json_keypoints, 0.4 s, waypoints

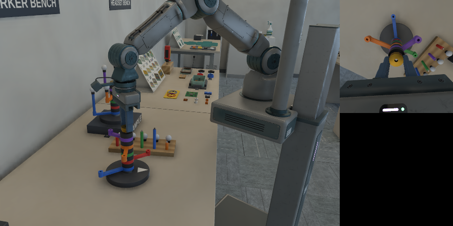R 252 596 187, -1 -1 -100, 94 -34 -1, 31. Base. Camera -360 1142 563, 58 -72 -37, -77 -63 3
{"arm": {"points": [253.7, 597.0, 307.3, 228.5, 604.3, 187.5, 276.4, 587.3, 187.2]}, "base": [0.0, 0.0, 0.000]}

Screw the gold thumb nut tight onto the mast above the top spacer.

{"arm": {"points": [253.0, 599.9, 307.1, 247.5, 618.5, 186.9, 258.7, 579.0, 187.3]}}
